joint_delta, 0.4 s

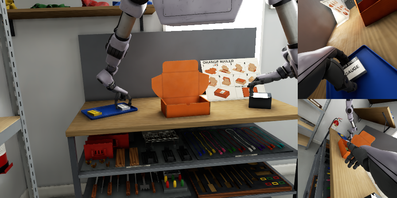R joints 6 24 94 79 -91 -78, 417 -242 927, 2 31 -95, 7 95 31, 0, tips 56 104 74, 23 78 125, 5 73 129, -13 74 121, -40 102 103. L joints 32 35 28 72 -64 -92, 470 536 820, 0 0 -100, -75 67 0, 69, tips 15 -5 125, 24 -89 125, 5 -88 125, -11 -40 66, -27 -37 60. Torso joints 591. Base. Camera -876 -108 1214, 92 32 -23, 32 -95 -4

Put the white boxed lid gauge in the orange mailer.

Rt499501500i500500500m500500500r500500500l500501499 L495500509497499508495t500496500i500504500m500505500r500500500l500501499 B500500500
